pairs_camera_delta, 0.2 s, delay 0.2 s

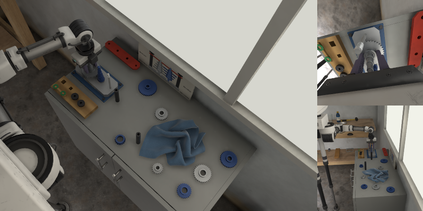R -282 -159 1187, -7 43 90, 67 -65 36, 36. Base. Camera 1081, 7 -44 -90

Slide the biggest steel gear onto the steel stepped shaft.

position x=+0 y=+0 z=+1 rotation rx=+0.1 ry=+0.1 rz=+0.0 grip=+10
